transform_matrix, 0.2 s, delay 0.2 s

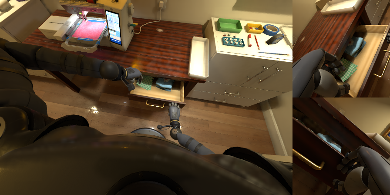R 398 -122 58, 60 6 -80, 79 8 60, 22, tips 15 28 124, 21 66 125, 4 65 126, -12 66 122, -28 68 109. L 414 129 299, 0 0 -100, -83 56 0, 28, tips 15 -25 124, 21 -68 125, 4 -68 125, -12 -69 122, -28 -70 109. Base. Camera 109 11 802, 41 8 -91, 19 -98 0
right matrix: -0.103 0.794 0.600 0.398 0.995 0.082 0.063 -0.122 0.001 0.603 -0.798 0.058; gripper: 0.022; thumb: 0.015 0.028 0.124; index: 0.021 0.066 0.125; middle: 0.004 0.065 0.126; ring: -0.012 0.066 0.122; little: -0.028 0.068 0.109
left matrix: -0.561 -0.828 0.004 0.414 -0.828 0.561 0.000 0.129 -0.003 -0.003 -1.000 0.299; gripper: 0.028; thumb: 0.015 -0.025 0.124; index: 0.021 -0.068 0.125; middle: 0.004 -0.068 0.125; ring: -0.012 -0.069 0.122; little: -0.028 -0.070 0.109
base: 0.000 0.000 0.000

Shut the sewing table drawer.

right matrix: -0.102 0.793 0.600 0.447 0.995 0.081 0.062 -0.123 0.001 0.603 -0.797 0.059; gripper: 0.025; index: 0.021 0.066 0.126; middle: 0.004 0.071 0.127
left matrix: -0.561 -0.828 0.003 0.414 -0.828 0.561 0.000 0.129 -0.002 -0.002 -1.000 0.299; index: 0.021 -0.069 0.125; ring: -0.012 -0.068 0.122
base: 0.000 0.000 -0.001
